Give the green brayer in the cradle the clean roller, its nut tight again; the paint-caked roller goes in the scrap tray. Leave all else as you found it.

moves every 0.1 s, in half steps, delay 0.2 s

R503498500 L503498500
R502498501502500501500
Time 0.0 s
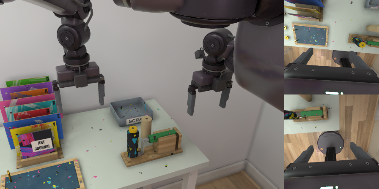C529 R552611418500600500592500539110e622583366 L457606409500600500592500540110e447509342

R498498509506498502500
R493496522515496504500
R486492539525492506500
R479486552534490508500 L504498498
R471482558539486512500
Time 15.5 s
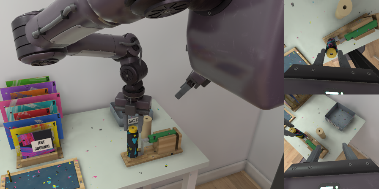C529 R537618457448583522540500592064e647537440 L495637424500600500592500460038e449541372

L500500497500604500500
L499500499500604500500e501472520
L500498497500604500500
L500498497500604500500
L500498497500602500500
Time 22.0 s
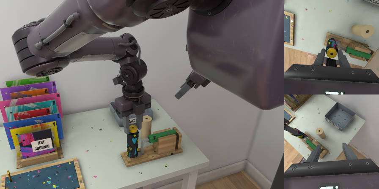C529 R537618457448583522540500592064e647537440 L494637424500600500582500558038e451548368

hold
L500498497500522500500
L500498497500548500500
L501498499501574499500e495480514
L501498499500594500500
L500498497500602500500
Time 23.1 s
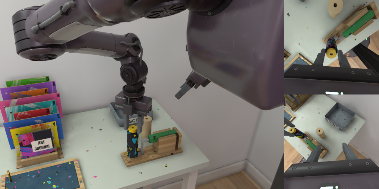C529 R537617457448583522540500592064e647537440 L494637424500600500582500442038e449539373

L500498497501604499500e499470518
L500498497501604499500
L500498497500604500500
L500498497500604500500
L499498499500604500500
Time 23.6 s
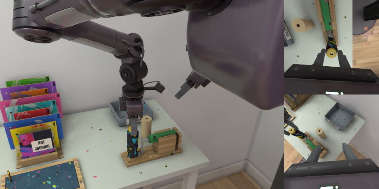C529 R537618457448583522540500592064e647537440 L495637424500600500505500400038e449533377

L500500497500604500500e507470520
L500500497501604499500
L499498499500604500500
L500498497500604500500e512470522
L500498497501604499500
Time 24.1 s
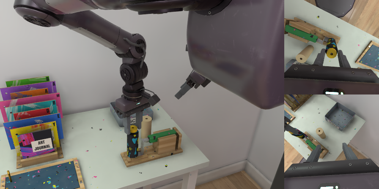C529 R537618457448583522540500592064e647537440 L494637424500600500413500450038e451524383

L500498497501604499500e508482512
L500498497500604500500e501502501
L500498497500604500500e503502503
L498500496500602500500e501500501
L500498497501604499500e500502500
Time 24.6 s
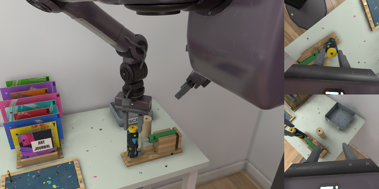C529 R537618457448583522540500592064e647537440 L495637424500600500411500546038e452519385

L500500497500604500500e501502501
L499498499500604500500e503500503
L500498497500600500500
L500500497501582499500
L500500497501560499500
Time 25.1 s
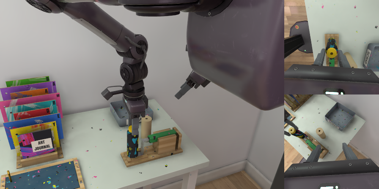C529 R537617457448583522540500592064e647537440 L495637424500600500481500598038e452519385

L500498497500530500500
hold
L500498497500502500500
L500500497500500500462
hold
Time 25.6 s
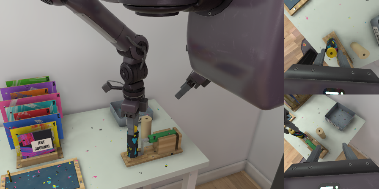C529 R537618457448583522540500592064e647537440 L495637424500600500527500596038e454516388

hold
hold
hold
hold
L499498499500496500500
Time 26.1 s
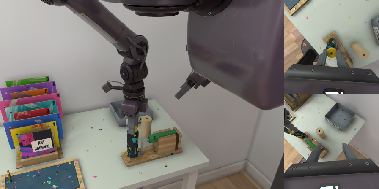C529 R537618457448583522540500592064e647537440 L495637424500600500527500596027e454516388

L499498499500478500500
L498498496501454501500
L498498496501428501500
L500498497500406500500
L499498499500398500500
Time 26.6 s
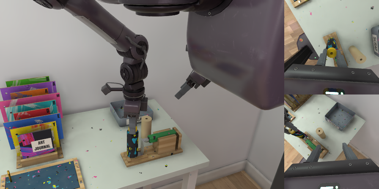C529 R537618457448583522540500592064e647537440 L495637424500600500493500600027e452519386

L500498497500396500500
L500498497500396500500
L500498497500396500500
L500498497500396500500
L500498497500396500500
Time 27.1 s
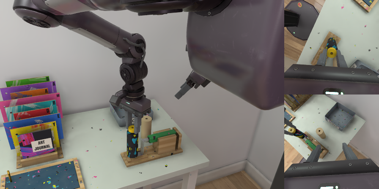C529 R537618457448583522540500592064e647537440 L495637424500600500413500549027e449528380

L501498496500396500500
L501498496500396500500
L501498496500396500500e502522489
L501498496499396499500
L503498497499396499500
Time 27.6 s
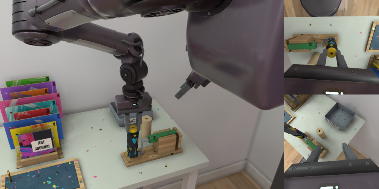C529 R537618457448583522540500592064e647537440 L494637424500600500407500462027e449535375

L501498496500396500500
L501498496500396500500
L500500497499394499500
L500500497499394499500
L500498497500396500500e507518493
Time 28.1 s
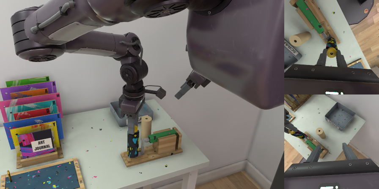C529 R537618457448583522540500592064e647537440 L495637424499600500482500402027e449541371

L500498497500396500500
L501498499500396500500e503502503
L501498499500396500500e500496506
L501498499500396500500e502498504
L500498497500396500500e501500501
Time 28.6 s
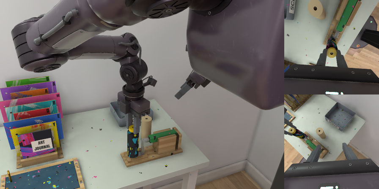C529 R537618457448583522540500592064e647537440 L495637424500600500580500440027e450546369

L500498497500396500500e500498503
L500498497500396500500
L500498497500398500511
L500498497500416500500e505512494
L499498499500442500500
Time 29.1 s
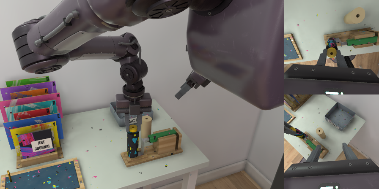C529 R537618457448583522540500592064e647537440 L495637424500600500594500534027e451548368

L499498499500470500500
hold
hold
hold
hold
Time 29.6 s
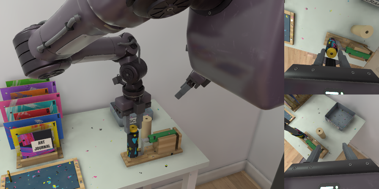C529 R537618457448583522540500592064e647537440 L495637424500600499582500558038e452549367

hold
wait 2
L500498497500528500500
L500498497500560500500
L500498497501584499500
L501500496501600499500
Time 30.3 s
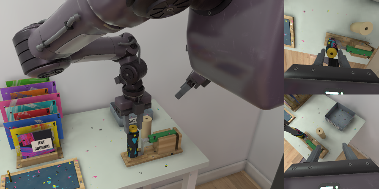C529 R537618457448583522540500592064e647537440 L495636424500600499592500538038e451548368

L500500497501608501500e494474519
L500498497500608500500
L500498500500608500500
L500498497500608500500
L500498497500610500500
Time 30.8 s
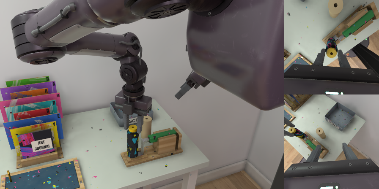C529 R537618457448583522540500592064e647537440 L495637424500600500587500452038e450543371

L500498497500610500500e498468520
L500500497500608500500
L499500499500608500500
L500498497500608500500
L500498497501608499500
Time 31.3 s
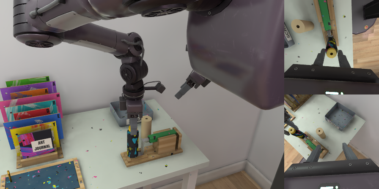C529 R537618457448583522540500592064e647537440 L495637424500600500491499400038e449534376

L500498497501608499500e504468520
L500498497500608500500
L500498497500610500500
L500500497500608500500
L500498497500608500500e511464524
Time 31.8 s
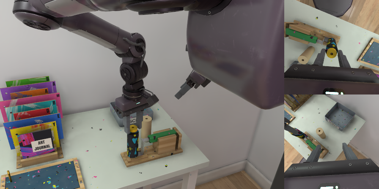C529 R537618457448583522540500592064e647537440 L495637424500600500415500448038e450527380

L500498497500608500500
L500498497500608500500e508482512
L500498497501610499500e505492507
L498500496501610499500e501500501
L500500497500608500500e498508496
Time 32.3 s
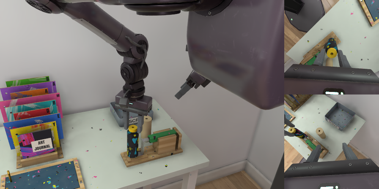C529 R537618457448583522540500592064e647537440 L495637424500600500412500547038e452520385

L499500499500608500500e500508497
L499498499500606500500e503498503
L500498497500592500500
L500498497500572500500
L500500497500540500500
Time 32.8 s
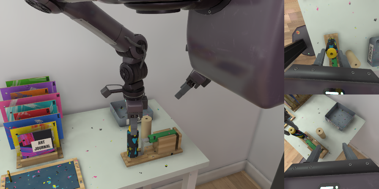C529 R537618457448583522540500592064e646537440 L495637424500600500502500600038e453518386

hold
hold
L500498497500500500462
hold
hold
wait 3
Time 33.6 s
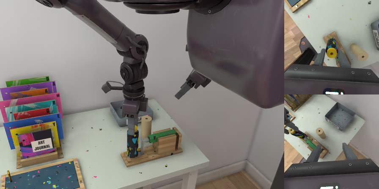C529 R537618457448583522540500592064e647537440 L495637424500600500520500598038e454517387

hold
hold
L500498497501494499500
L500498497501470499500
L500498497500442500500
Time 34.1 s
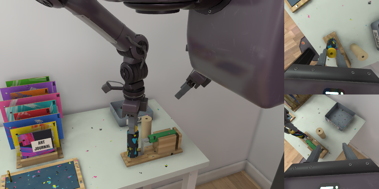C529 R537618457448583522540500592064e647537440 L495637424500600500518500598027e453517387

L500498497500418500500
L499498499500400500500
L499498499500392500500
L500498497501392501500
L500498497501392501500
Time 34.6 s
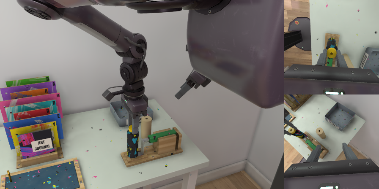C529 R537618457448583522540500592064e647537440 L495637424500600499442501581027e450524382

L500498497500392500500
L500498497500392500500e498526487
L500498497500392500500
L500498497500390500500
L500498497500390500500
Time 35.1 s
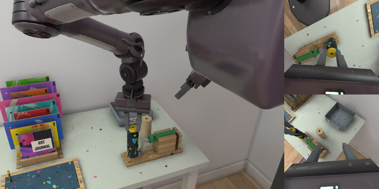C529 R537618457448583522540500592064e647537440 L495637424500600500400500502027e449531378

L500498497500392500500
L500498497500392500500
L500498497500392500500
L500498497500392500500e507520493
L500498497500390500500
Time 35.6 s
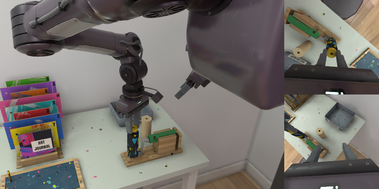C529 R537618457448583522540500592064e647537440 L494637424500600500458500409027e449541371

L500498497500390500500
L500498497500392500500
L501498499500392500500e504506501
L501498499500392500500
L501498499500392500500e502498504
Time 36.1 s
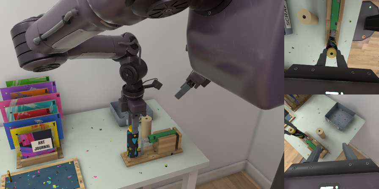C529 R537618457448583522540500592064e647537440 L494636424500600500548500412027e450546368

L501498496500392500500e500498503
L500498497500390500500e500496503
L500498497500390500500e503502500
L500498497500394500511e500498503
L500498497501408499500
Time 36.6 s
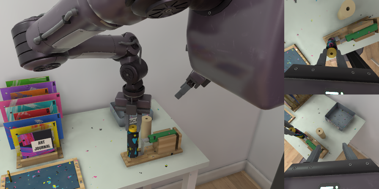C529 R537618457448583522540500592064e647537440 L495636424500600500600501508027e451546369

L500498497501428499500e501504499
L500498497500460500500
L501498499500488500500
hold
L500500497
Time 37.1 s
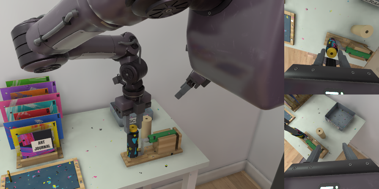C529 R537618457448583522540500592064e647537440 L495636424500600500581500558038e451546369

hold
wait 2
L500498497500522500500
L500498497500548500500
L500498497500572500500
L500500497500592500500
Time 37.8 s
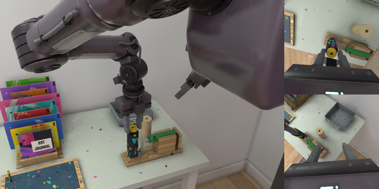C529 R537618457448583522540500592064e647537440 L495636424500600500588500548038e450545369

L500498500501602499500
L500498497500604500500e495472517
L498498496500604500500
L499498499500604500500
L500500497500604500500
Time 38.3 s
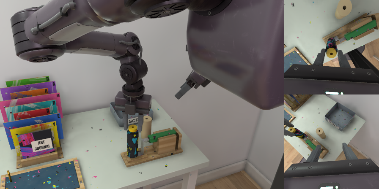C529 R537618457448583522540500592064e647537440 L495636424500600500592500460038e449539373

L500498497500604500500e501472520
L500498497500604500500
L500498497500604500500
L500500497500604500500
L499498499501602499500e504470520
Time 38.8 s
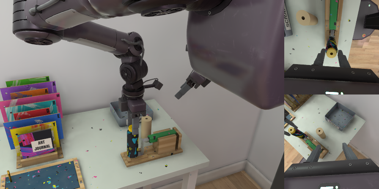C529 R537618457448583522540500592064e647537440 L495636424500600500526500403038e449533376

L499498499501602499500
L500498497500604500500
L501498496500604500500
L500498497500604500500e509470519
L500500497500604500500
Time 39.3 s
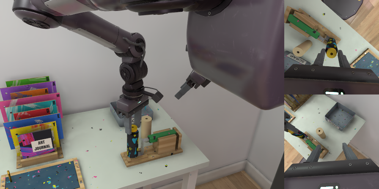C529 R537618457448583522540500592064e647537440 L495636424500600500426500432038e450524382

L499500499500604500500
L500498497501604499500e508484512
L500498497501602499500e500500500
L498498496500602500500e498508496
L497498497500600500500e503500503
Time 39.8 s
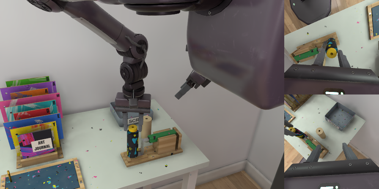C529 R537618457448583522540500592064e647537440 L495636424500600500401500516038e452519386

L500500497500582500500e501500501
L501498499500558500500e500504500
L500500497500530500500
L500500497500510500500
L499498499
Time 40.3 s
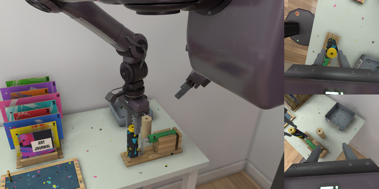C529 R537618457448583522540500592064e647537440 L495636424500600500444500583038e452519385

L499498499500500500462
hold
hold
hold
hold
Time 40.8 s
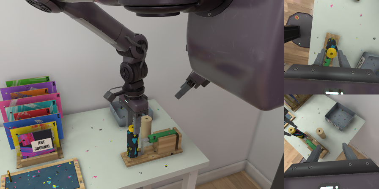C529 R537618457448583522540500592064e647537440 L495636424500600500448500585038e452519385

hold
L498498496501494499500
L500498497501472499500
L500498497500444500500
L500498497500418500500
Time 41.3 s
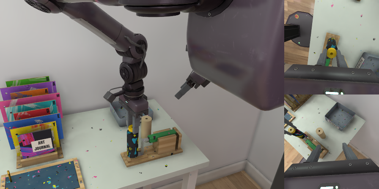C529 R537618457448583522540500592064e647537440 L494636424500600500444500583027e452519385

L500498497500400500500
L500498497501394501500
L500498497501392501500
L500498497500392500500
L500498497500392500500
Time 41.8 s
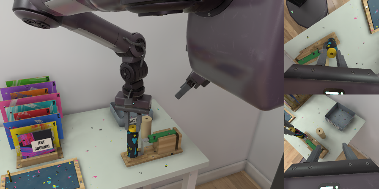C529 R537618457448583522540500592064e647537440 L495636424500600500400500500027e449529379

L500498497500390500500
L500498497500392500500
L500498497500392500500
L500498497500390500500e505522488
L500498497500392500500
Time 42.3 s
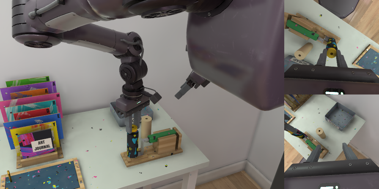C529 R537618457448583522540500592064e647537440 L494636424500600500449500414027e449537374

L500498497500392500500
L500498497500390500500
L500498497500390500500
L501498499500392500500e508520494
L501498499500392500500e504504504
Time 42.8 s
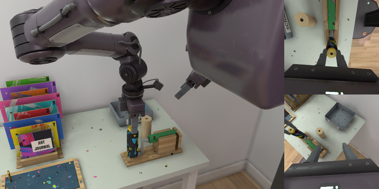C529 R537618457448583522540500592064e647537440 L494636424500600500549500413027e450544369

L501498499500392500500
L501498499500394500500e502498504
L501498496500410500500
L500496497500432500500e501500501
L500490497500462500500
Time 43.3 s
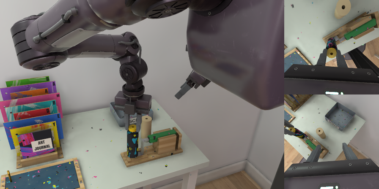C529 R537618457448583522540500592064e647537440 L495636424500600500600500492027e450545369

L499480499500488500500e495484509
L500464497500498500500e488464516
L500450497e484450521
L500454497e487452518
L498466496e492462514
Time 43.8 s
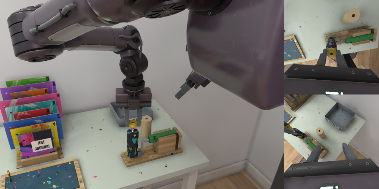C529 R537618457448583522540500592064e647537440 L495629424500600500600500509027e448538371

L498482496e496476510
hold
hold
hold
hold
R490500491 L493498493
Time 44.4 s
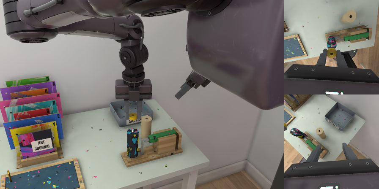C529 R537618457448583522540500592064e647537440 L494624424500600500600500509027e446533373

R479504481 L480498487e487484491
R462510468 L459496476e475474477
R443512456 L442496466e466476458
R427516447 L429496456e462482441
R421518441 L420494451e463480434
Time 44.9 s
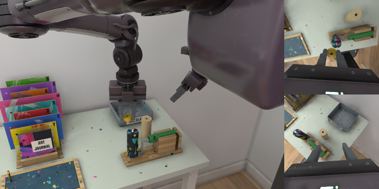C529 R529620451448583522540500592064e640543442 L486624419500600500600500509027e441529367

R419518437 L417494451e467478432
R421520438 L417494451
R424522441 L419494453
R425524442 L422494452
R431524448e423530486 L429496456
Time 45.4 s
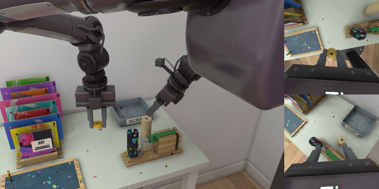C529 R508625437448583522540500592064e623555441 L466623408500600500600500509027e433524351

R443524456e432520489 L440496464
R462518471 L459496476
R479512481 L478496485
R494504492 L493496493
hold
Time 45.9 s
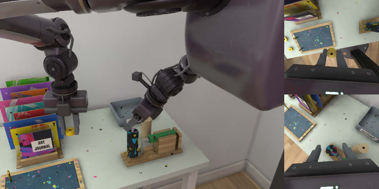C529 R492631425449583522540500592064e605563438 L449622398500600500600500509027e430520335

R504498498
hold
hold
R501498499
R503498500 L504498501
